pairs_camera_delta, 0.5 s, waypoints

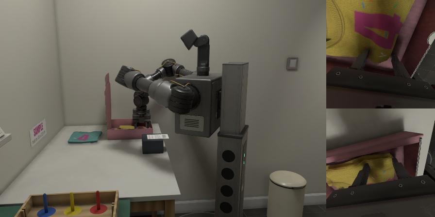R -148 121 1868, 1 99 14, 100 -2 10, 60. L -135 150 1732, -1 96 27, 100 -2 10, 62. Base. Camera 534, 0 -98 -21

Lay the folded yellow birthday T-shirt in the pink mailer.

R: position x=-7 y=-114 z=-25 rotation rx=+0.0 ry=+0.1 rz=-0.1 grip=+1 | L: position x=-7 y=-115 z=-25 rotation rx=+0.0 ry=+0.0 rz=-0.1 grip=-1 | base forward=+0 left=+0 turn_left=+0.0
